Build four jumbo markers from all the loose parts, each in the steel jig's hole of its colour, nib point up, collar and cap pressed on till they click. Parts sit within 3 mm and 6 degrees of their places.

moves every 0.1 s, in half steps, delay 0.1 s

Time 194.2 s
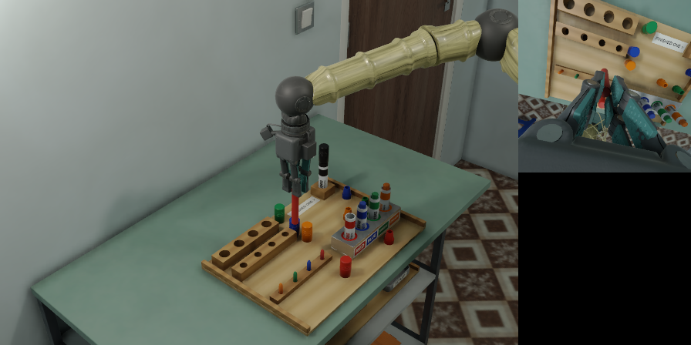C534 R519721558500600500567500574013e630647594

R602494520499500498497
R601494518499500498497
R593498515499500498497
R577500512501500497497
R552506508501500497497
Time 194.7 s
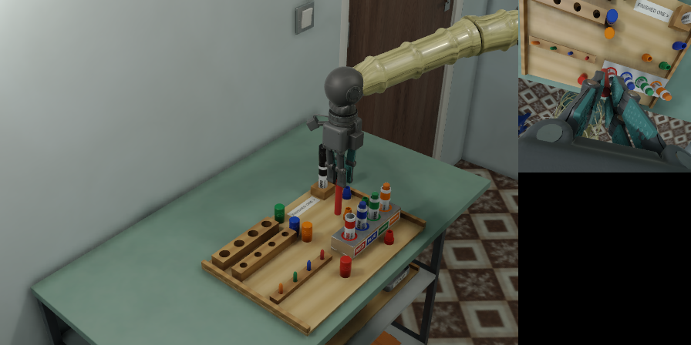C534 R545719564499600500567500574013e656645603

R530510504499500498497
R513508502499500498497
R503502501499500498497
R499500498499500498497
R499500498500500500497
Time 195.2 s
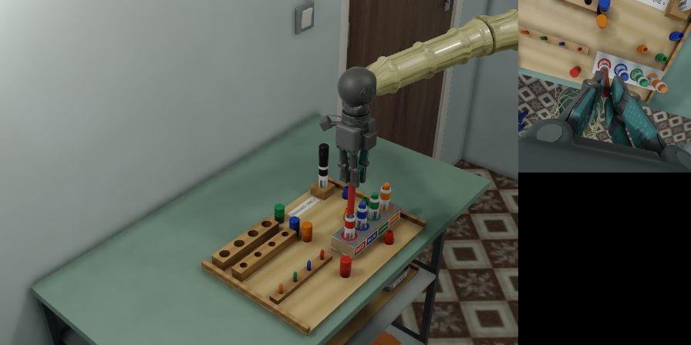C534 R550721565500600500567500574013e663645605

R502500499500500500497
R503502501500500500497
R501506502500500500497
R500510500500500500497
R499516498500500500497
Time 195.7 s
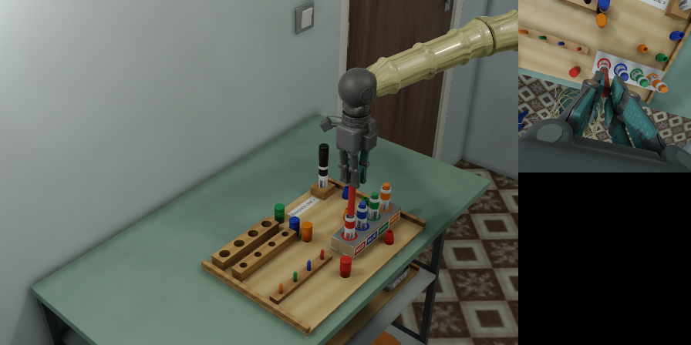C534 R551722565500600499567500574013e663646605

R499528498500500500497
R500540500500500500506
R500556500e492530507
R500568500e490536508
R500572500e490536508
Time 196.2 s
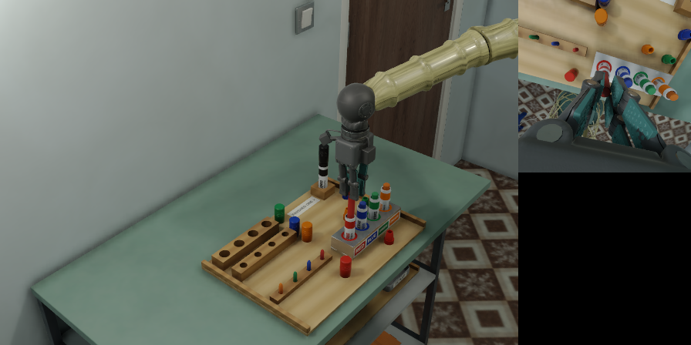C534 R551735565501600499567500574013e661652607

R499566498
R499550498
R499530498
R500512500
hold
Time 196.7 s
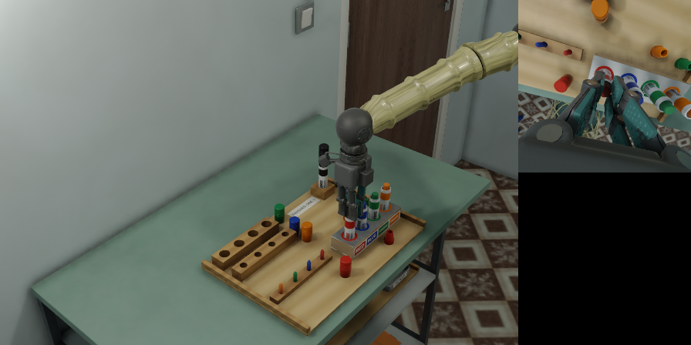C534 R551746565500600499567500574013e659657608

hold
R500500500500500500513
hold
hold
hold
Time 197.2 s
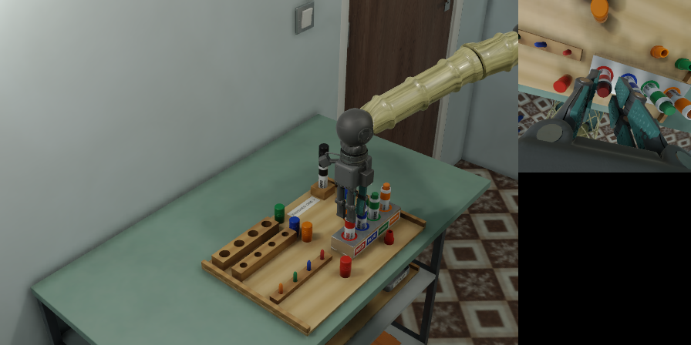C534 R551746565500600499567500574026e659657608

R499498498
R499490498
R500480500
R501470511
R503466526
R506478549
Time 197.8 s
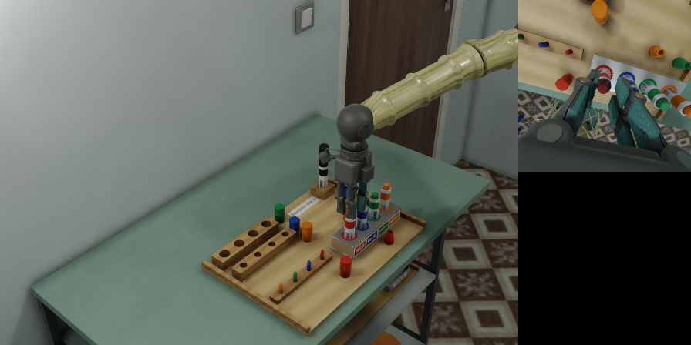C534 R551741567500600499567500574026e661655608

R507498571500500500509
R508518587
R509532588
R508548582
R507562567
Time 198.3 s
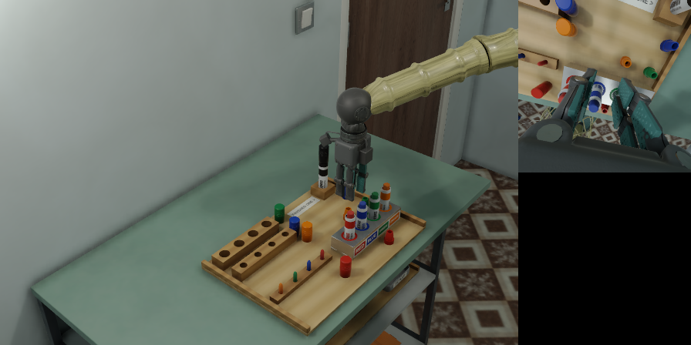C534 R553744587500600499567501574035e668659610

R504568545
R503566526e498534505
R500548509e493530504
R501530502
R499512498
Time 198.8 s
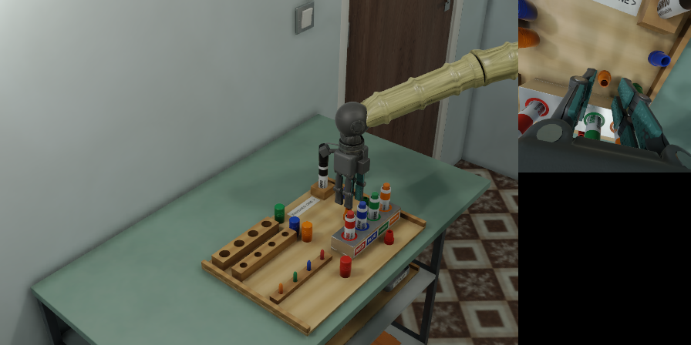C534 R553759596501600499567500574035e668666611

hold
hold
R500498500
R500500500
R499506498
R499514498
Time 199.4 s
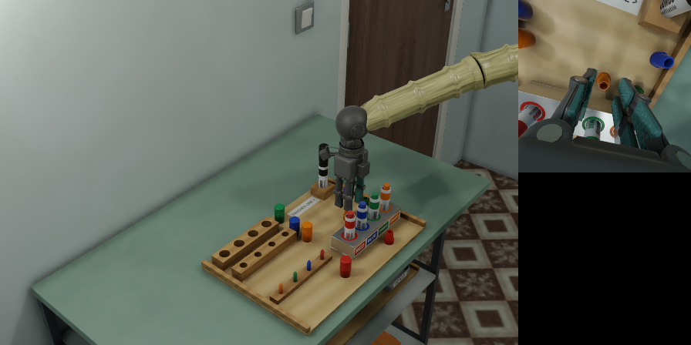C534 R553761596500600499567500574035e668667611

R500528500
R500536500
R500530500
R499520498
R501508497
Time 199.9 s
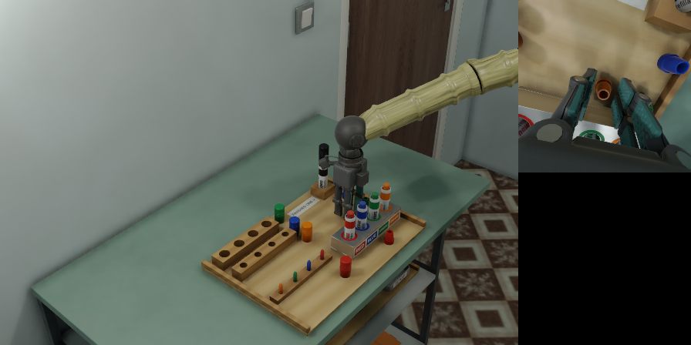C534 R553769596500600499567500574035e666670611

R501502497
hold
R500500500502500499473
hold
R499498498500500500500
hold
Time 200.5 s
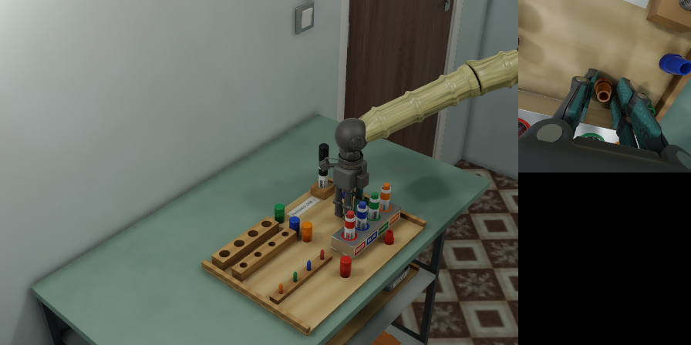C534 R553769596500600500567500574023e666670611

R500498500
R500488500
R502472499
R504444498
R508422498
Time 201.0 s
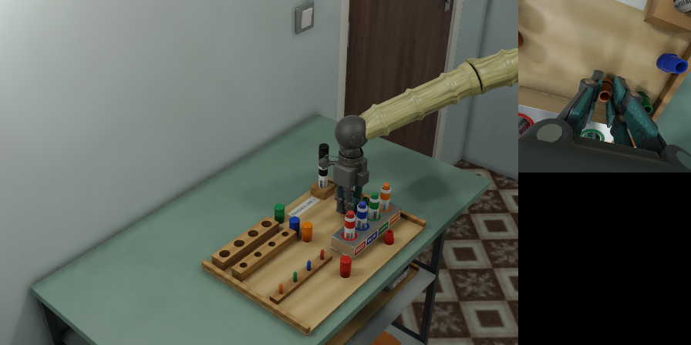C534 R553767596500600500567500574017e667669611

R520404496
R535402492
R557410492
R574426489e582480501
R579450491
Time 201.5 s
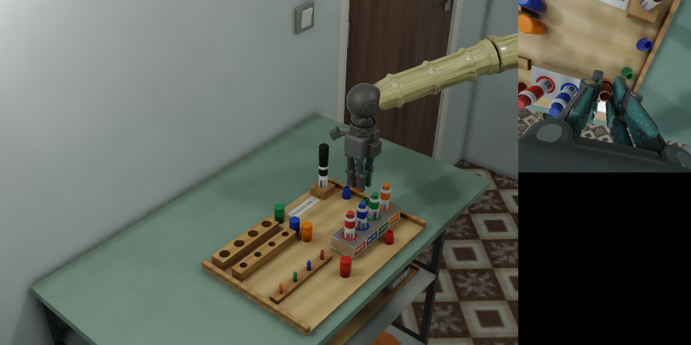C534 R563741595500600500567500574017e683658611

R571470493
R547494495
R525512496
hold
R502506499
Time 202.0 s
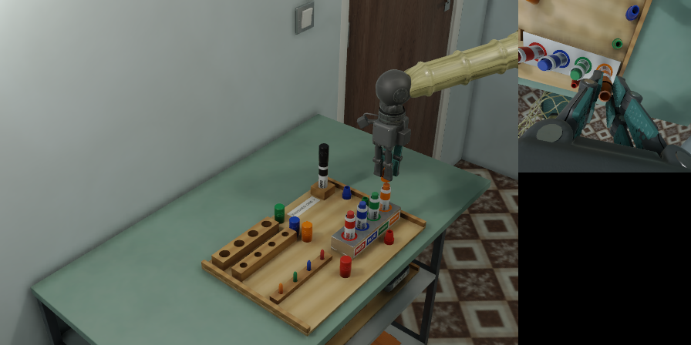C534 R576737594500600500567500574017e694658611

hold
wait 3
R499500498
hold
hold
hold
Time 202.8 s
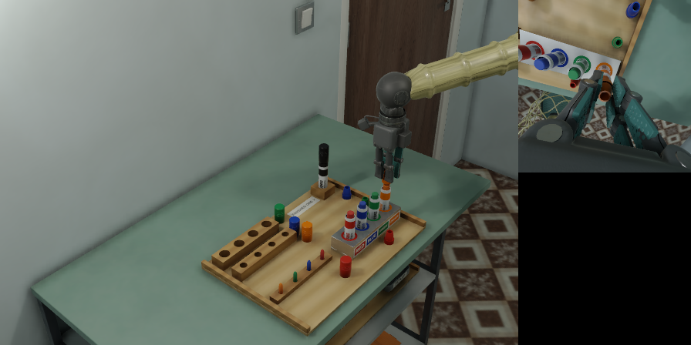C534 R577738594500600500567500574017e694658611

R499502498
R499506498
R499508498
R499512498
R499516498
R500520500
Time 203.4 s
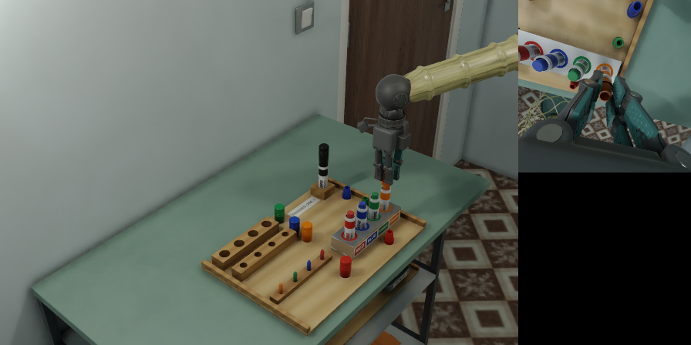C534 R577740594500600500567500574017e694659611

R500522500
R500522500
R499524498
R500530500
hold
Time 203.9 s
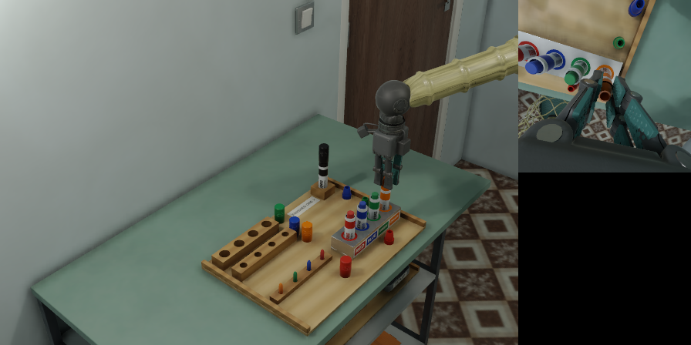C534 R576743593500600500567500574017e693660611

hold
R503514501
R501502502
R501500502
R500500500500500500515
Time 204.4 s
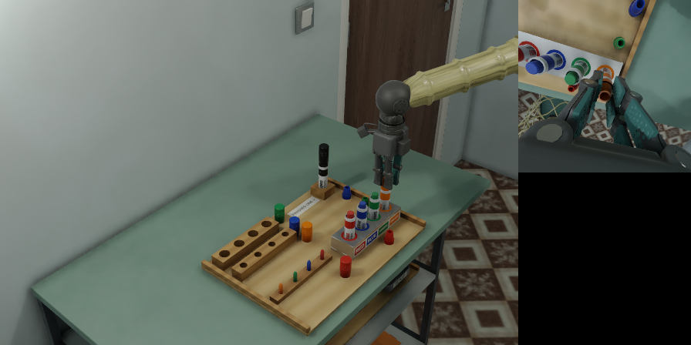C534 R576743594500600500567500574017e693660611

hold
hold
hold
R499496498
R501488497
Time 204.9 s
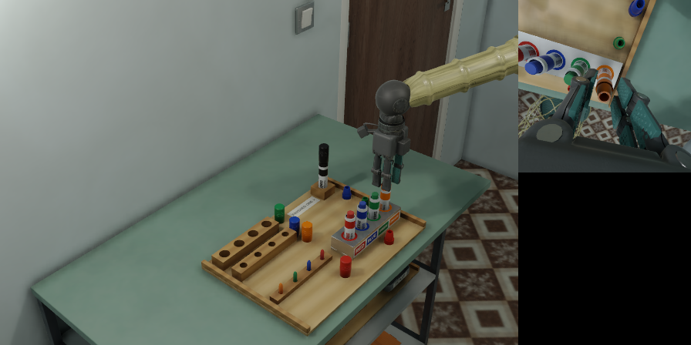C534 R577743594500600500567500574032e693660611

R500478500
R497464504
R491458509
R478468526e484494500
R467488543499500498503e469500501
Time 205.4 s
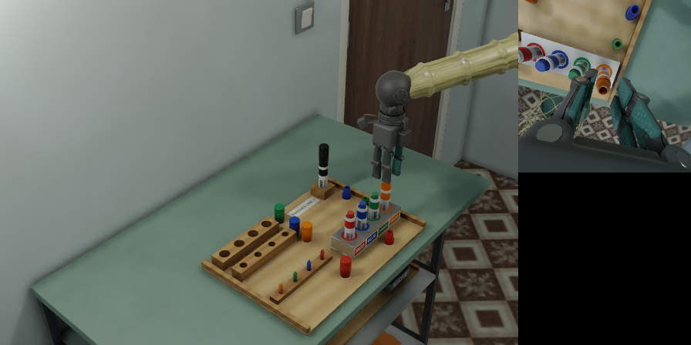C534 R576736595500600500567500574032e694657611

R463516550e465510503
R465542544
R474568532
R484588520503500501500
R492590511
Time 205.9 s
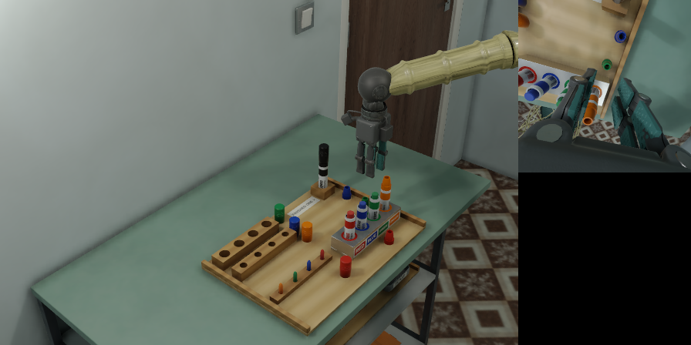C534 R567745606501600499567500574035e684662612

R497578504
R498556501
R499534498
R501516497
hold
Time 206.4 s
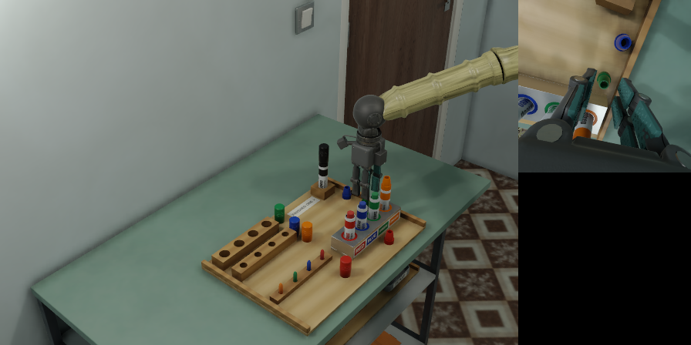C534 R566760608501600500567500574035e681667612

hold
hold
hold
R499506498
R499514498
R499524498
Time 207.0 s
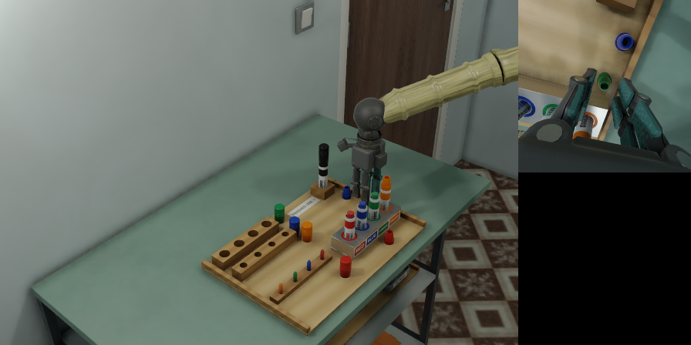C534 R566763607500600500567500574035e681668613

R500530500
R500528500
R499518498
R499508498
hold
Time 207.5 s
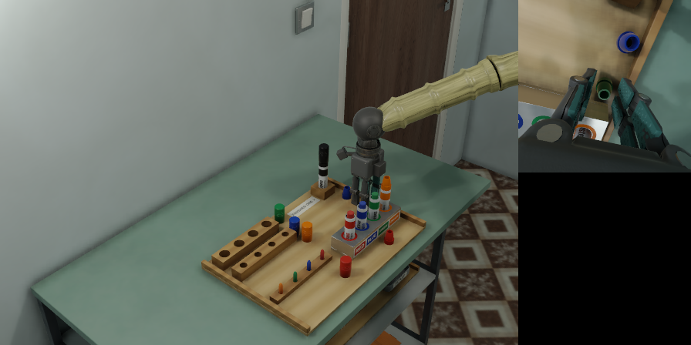C534 R566768607501600500567500574035e679670613

hold
R499498498500500500473
hold
hold
hold
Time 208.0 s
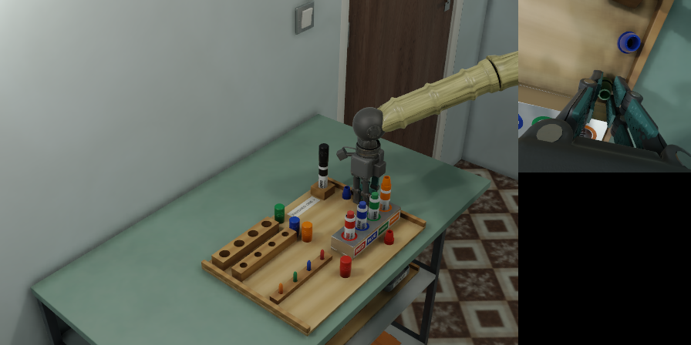C534 R566768607500600500567500574017e679670613

R500498500
R500488500
R502474499
R501452497e513490500
R499432494
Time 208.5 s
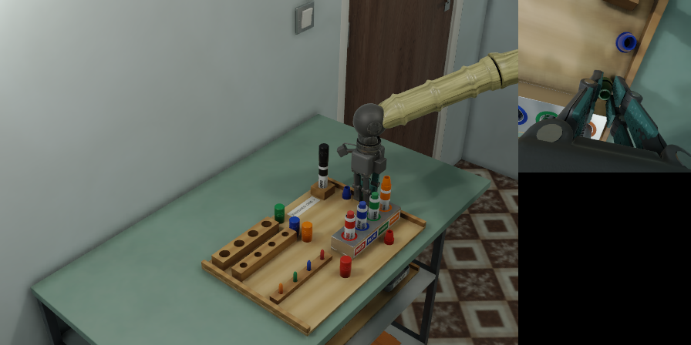C534 R566763607500600500567500574017e681668613

R500412491
R500400487
R502400474
R502410462
R504436448
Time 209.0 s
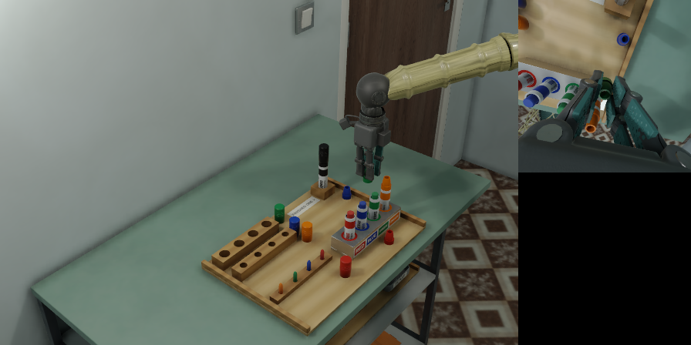C534 R566740603500600500567500574017e684660612

R503466435
R504492427
R505506429
R504514448
R502514470
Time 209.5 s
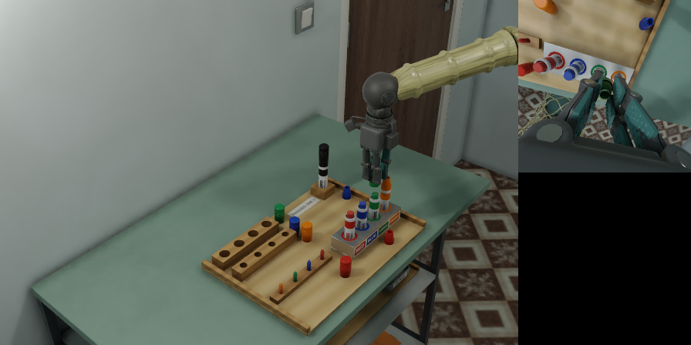C534 R568735585500600500567499574017e684655610

R500510488
hold
hold
hold
R499502498
R499506498
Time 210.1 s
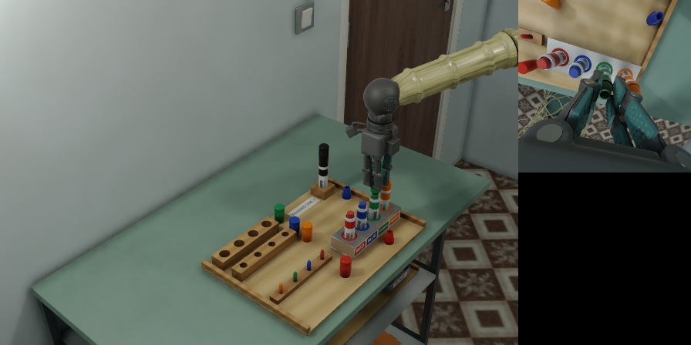C534 R568737584501600500567500574017e683655610

R499510498
R499512498
R500516500e499514503
R500520500
R500524500
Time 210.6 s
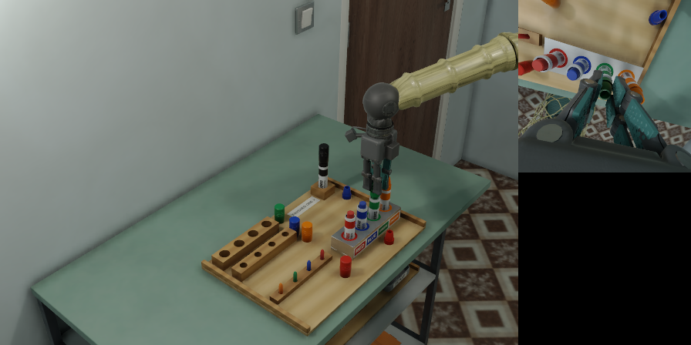C534 R568741584501600500567500574017e683658611

R499522498
R501524497
R500530500
hold
hold
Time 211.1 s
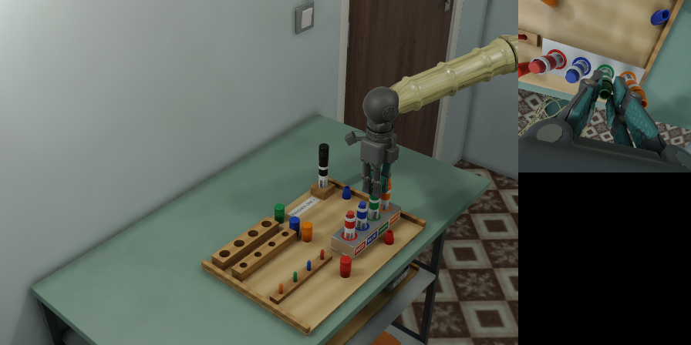C534 R568742584500600500567500574017e682658611

R503528501
hold
R503526501
R501514502
R501502502
R501500502
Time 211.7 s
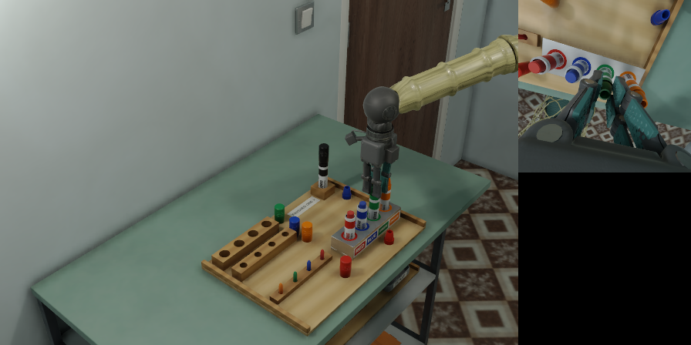C534 R568742584500600500567500574017e682658611

R502500499500500500515
hold
hold
hold
R499498498
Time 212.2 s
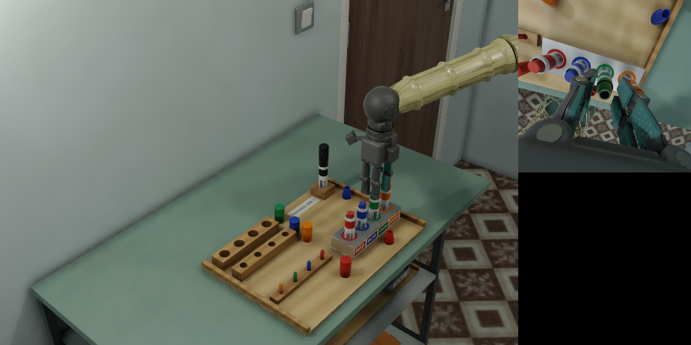C534 R568742584500600500567500574032e683658611

R500488500
R500478500
R497466504
R493460513
R486472537
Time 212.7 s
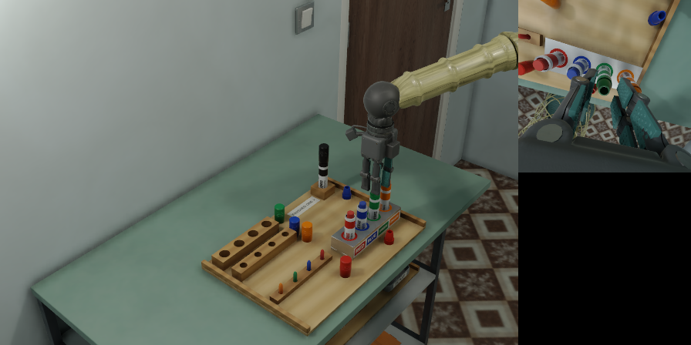C534 R568737585500600500567500574032e683655610

R480492559499500498503
R474514578
R470528587
R472538586e475528504
R472548582
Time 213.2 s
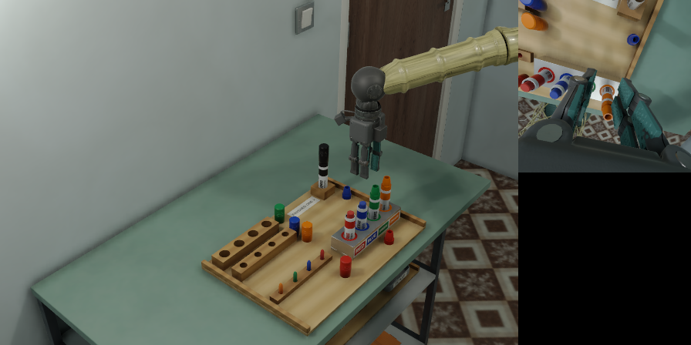C534 R561738603501600499567500574035e678658611

R474560573
R478570564
R484572545
R490568528
R495550512
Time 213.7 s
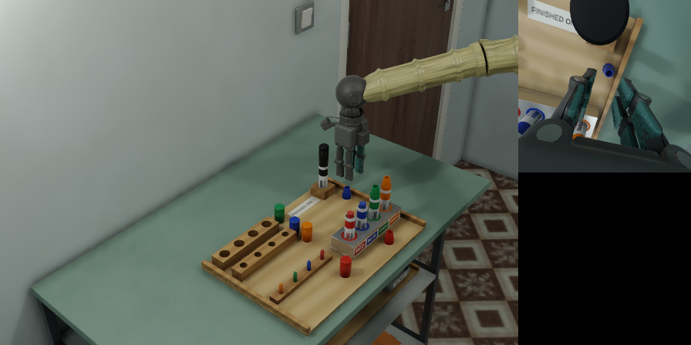C534 R556753619501600499567500574035e672665611

R499532503
hold
R501504497
hold
hold
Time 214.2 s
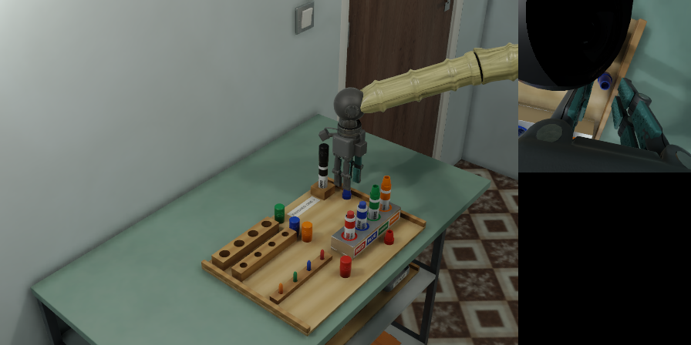C534 R555761621501600499567500574035e670669612

R500504500
R498512501
R500524500
R499532498
R499528498
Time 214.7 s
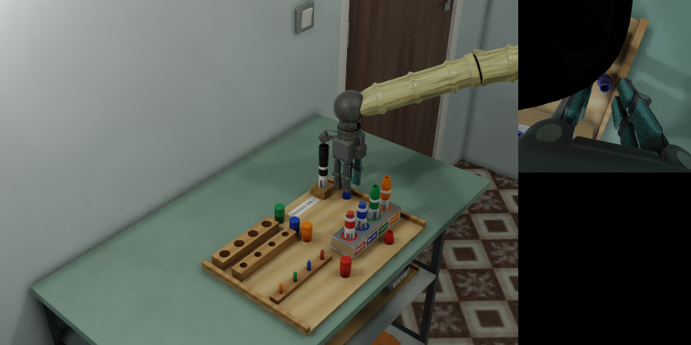C534 R555765621501600499567500574035e669671612

R499518498
hold
hold
R500498500501500502473
R500500500
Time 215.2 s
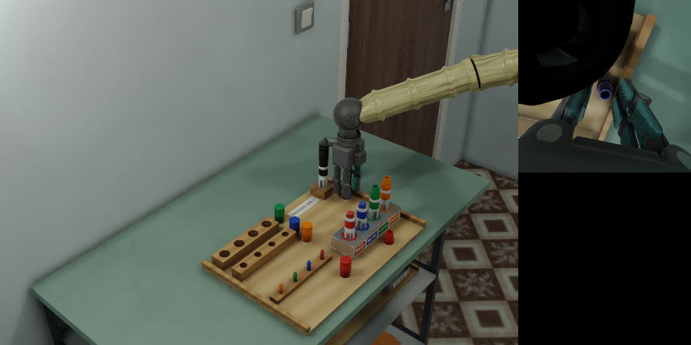C534 R555768621501600499567500574035e669672612

hold
hold
R499498498
R499488498
R501476497
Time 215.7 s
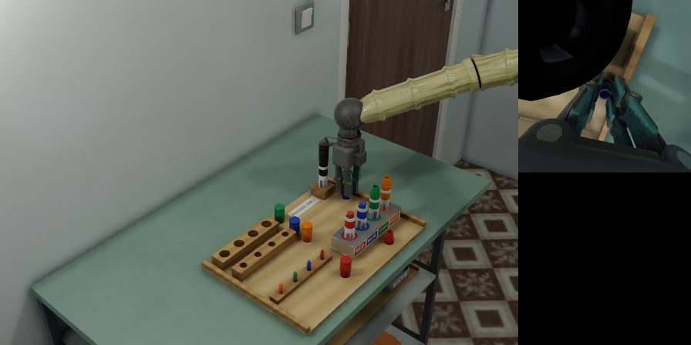C534 R555768621500600500567500574017e669671612

R502452495
R501432486
R502418470e512468498
R503414455e514466497
R502422437e511466496
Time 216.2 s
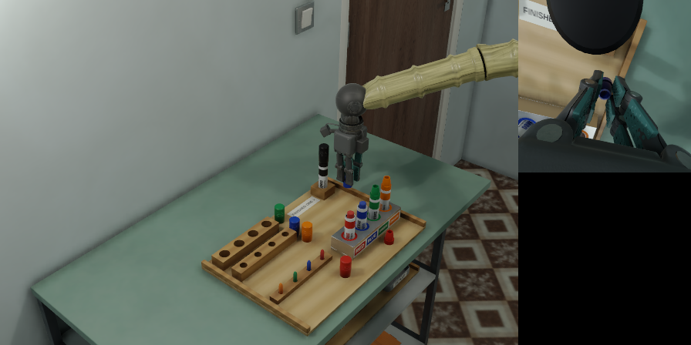C534 R555755618500600500567500574017e672666612

R505434422
R506448410499500498500
R506460403
R504470400
R504478400
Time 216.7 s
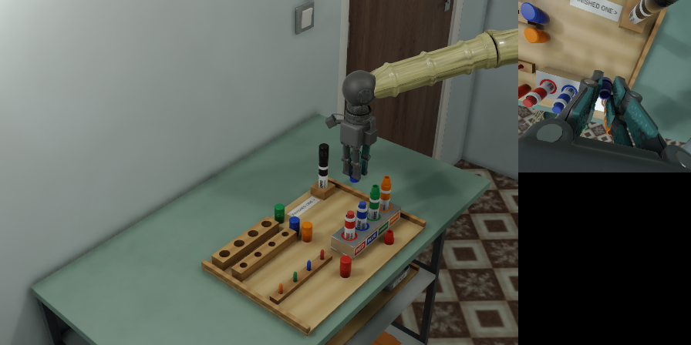C534 R557738597500600500567500574017e675657610

R506486406
R505496422
R504506448
R501512472
R500510491
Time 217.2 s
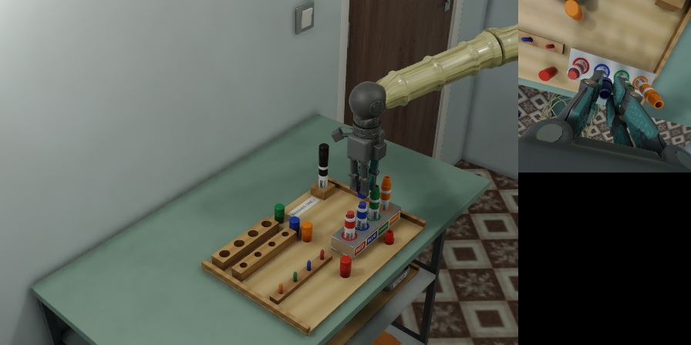C534 R559736575500600500567500574017e672653609

R501504497
hold
hold
R499504498
R499506498
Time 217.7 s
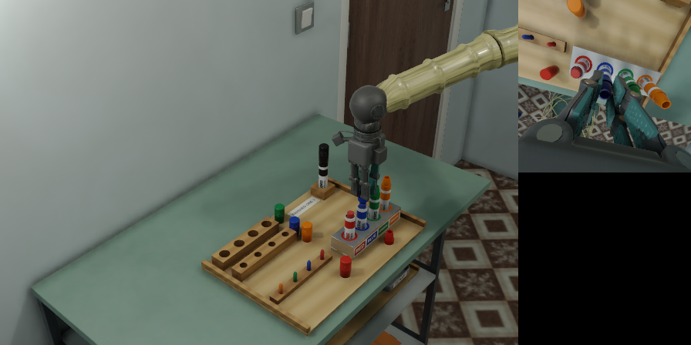C534 R559737574500600499567500574017e672653609

R499510498
R500512500
R500516500
R499520498
R499524498e497516504
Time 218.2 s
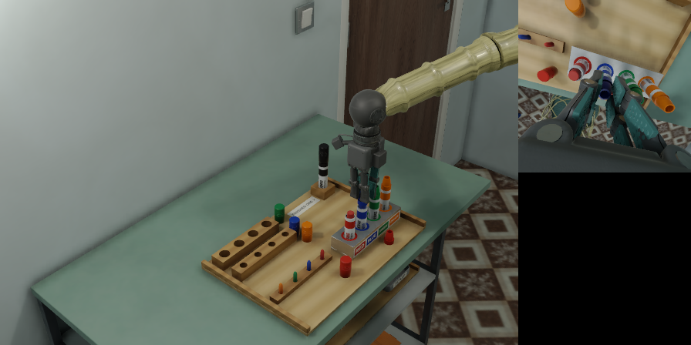C534 R559740574501600499567500574017e671655609

R499524498e497516504
R500524500e496514502
R500528500
R500530500
hold
